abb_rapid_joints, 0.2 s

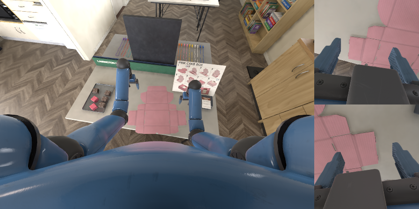R joints 3 12 94 0 -105 -3, 506 -239 155, 0 0 -100, 0 -100 0, 94. L joints -1 28 86 0 -114 1, 590 202 247, 0 0 -100, 0 -100 0, 94. Torso joints 774. Base. Head 0 63. Camera 94 0 919, 45 0 -89, 0 -100 0
T_ROB_R: MoveAbsJ [3.2,11.7,93.7,0.0,-105.4,-3.2], vmax, fine, tool0;
T_ROB_R: g_MoveTo 94.0;
T_ROB_L: MoveAbsJ [-1.5,28.2,85.7,0.0,-114.0,1.5], vmax, fine, tool0;
T_ROB_L: g_MoveTo 94.0;
Set_torso [773.7];
Set_base [0.0,0.0,0.0];
Set_head [0.1,62.9];

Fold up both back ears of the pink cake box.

T_ROB_R: MoveAbsJ [3.2,11.8,93.6,0.0,-105.4,-3.2], vmax, fine, tool0;
T_ROB_L: MoveAbsJ [-1.5,28.3,85.7,0.0,-114.0,1.5], vmax, fine, tool0;
Set_base [-0.1,0.3,0.0];
